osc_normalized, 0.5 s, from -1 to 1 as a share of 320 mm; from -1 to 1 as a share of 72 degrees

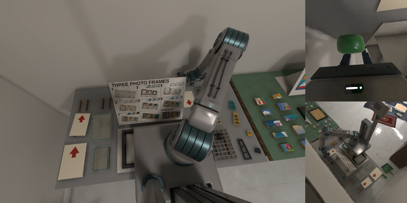R 509 -34 49, 1 88 -48, -100 2 1, 34. Base. Head -6 62. Camera -12 143 796, 47 -5 -88, -10 -99 0

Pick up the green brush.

[-0.024, -0.123, 0.063, -0.167, -0.423, 0.187, 0.55, 0.000, 0.000, 0.000, 0.000, 0.000]
